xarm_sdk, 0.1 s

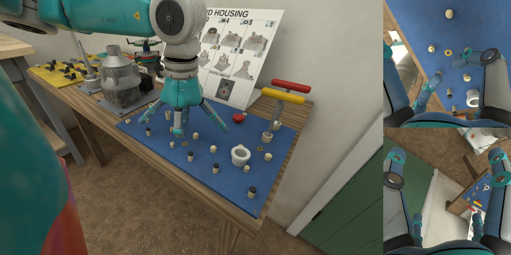R 383 -249 1301, 0 0 -100, 0 100 0, 126, tips 0 -73 123, 72 0 123, 0 72 123, -72 0 123. L 325 296 856, 0 1 -100, 78 62 1, 24, tips 0 18 111, 96 0 108, 0 -19 112, -95 0 110. Base. Head 47 37. Camera 135 64 1089, 54 58 -61, 73 -68 0
right.set_servo_cartesian([382.8, -248.7, 1301.2, 180.0, -0.1, -180.0])
right.set_gripper_position(850)
right.move_thumb(0.0, -72.6, 123.2)
right.move_index(72.4, 0.0, 123.3)
right.move_middle(0.0, 72.4, 123.3)
right.move_ring(-72.4, 0.0, 123.3)
left.set_servo_cartesian([325.3, 296.1, 856.1, 179.3, -0.5, 128.3])
left.set_gripper_position(160)
left.move_thumb(0.0, 18.4, 111.5)
left.move_index(96.4, 0.0, 108.3)
left.move_middle(0.0, -18.8, 111.6)
left.move_ring(-94.9, 0.0, 109.8)
base.move(0.0, 0.0, 0.0)
head.move(47.2, 37.4)

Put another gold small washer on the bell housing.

right.set_servo_cartesian([382.7, -248.7, 1301.2, 180.0, -0.1, -180.0])
left.set_servo_cartesian([325.9, 296.1, 849.9, 179.3, -0.5, 128.3])
left.move_thumb(0.0, 18.3, 111.5)
left.move_index(96.5, 0.0, 108.0)
left.move_middle(0.0, -19.3, 111.7)
left.move_ring(-97.0, 0.0, 107.7)
base.move(-0.2, 0.1, 0.0)
head.move(47.1, 37.4)
